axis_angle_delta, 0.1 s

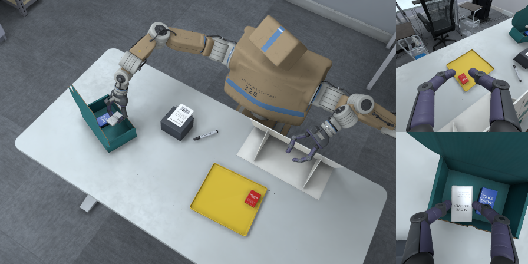R 516 -550 118, 37 -7 -93, -20 -98 -1, 38, tips 0 -28 146, 0 27 146. L 417 225 332, 68 -45 -57, -55 -83 0, 25, tips 0 21 146, 0 -20 146. Base. Camera 1229 186 1602, -48 -21 -85, -48 87 5

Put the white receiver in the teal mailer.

right position: -1.0 -4.9 -0.7; rotation: -0.02 0.03 -1.00 7.8; gripper: 2.2; thumb: 0.0 0.6 -0.1; index: 0.0 -0.9 -0.2
left position: 0.0 0.0 0.0; gripper: 2.5; thumb: 0.0 0.1 0.0; index: 0.0 0.0 0.0
base: 0.0 0.0 0.0
